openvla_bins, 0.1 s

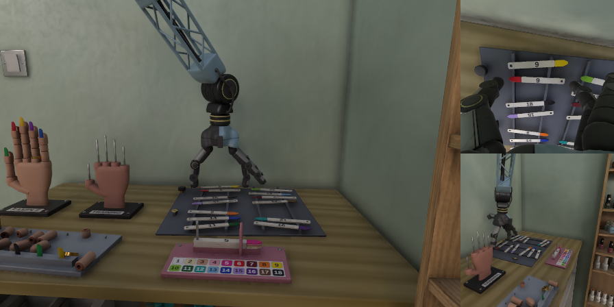R -30 85 852, -1 97 26, 100 0 3, 133, tips 0 -80 176, 30 125 157, 0 77 178, -30 125 157. Base. Camera 284, 0 -98 -18

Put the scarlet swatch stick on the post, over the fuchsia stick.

128 131 129 128 128 127 223 128 128 128 128 128 128 128 128 128 128 128 128 128 128 128
